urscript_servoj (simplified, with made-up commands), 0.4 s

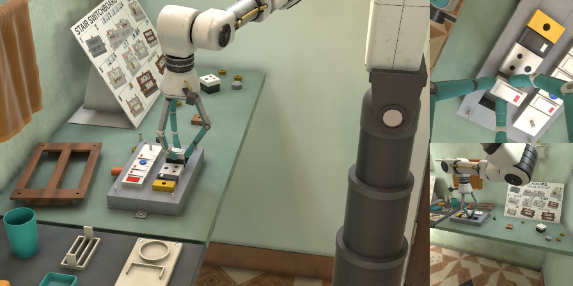R joints 44 41 -77 122 50 -92 75, 428 -109 72, 3 0 -100, 100 3 3, 20, tips 0 -15 198, 15 8 199, -15 8 199. Torso joints 519. Base. Camera 88 1057 779, 19 -85 -49, -98 -21 -1
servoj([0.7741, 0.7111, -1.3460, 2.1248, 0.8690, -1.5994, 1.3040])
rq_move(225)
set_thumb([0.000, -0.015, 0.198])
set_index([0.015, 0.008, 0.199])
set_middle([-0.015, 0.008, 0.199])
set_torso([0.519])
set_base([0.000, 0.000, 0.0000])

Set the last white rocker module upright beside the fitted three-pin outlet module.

servoj([0.7577, 0.7071, -1.3587, 2.1068, 0.8347, -1.5775, 1.3002])
rq_move(246)
set_thumb([0.000, -0.003, 0.194])
set_index([-0.006, -0.002, 0.191])
set_middle([0.005, -0.001, 0.191])
set_base([0.000, 0.000, -0.0003])
